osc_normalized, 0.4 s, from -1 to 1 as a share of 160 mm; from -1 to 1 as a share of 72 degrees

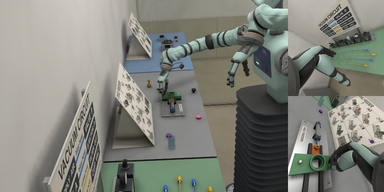R 517 -309 64, -2 3 -100, 75 66 0, 18, tips 13 24 104, 20 55 106, 6 55 105. L 400 465 441, 0 0 -100, -82 -57 0, 81, tips 13 10 103, 18 -89 104, 3 -90 105. Base. Camera 828 1509 922, -10 -90 -43, -99 14 -7

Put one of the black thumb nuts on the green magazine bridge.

[-0.005, 0.008, -0.001, 0.002, 0.003, -0.559, 0.92, 0.000, 0.000, 0.000, 0.000, 0.000, 0.000, 0.000, 0.000, 0.000, 0.000, 0.000, 0.000, 0.000, 0.000, 0.000, -1.00, 0.000, 0.000, 0.000, 0.000, 0.000, 0.000, 0.000, 0.000, 0.000, 0.000, 0.000, 0.000]
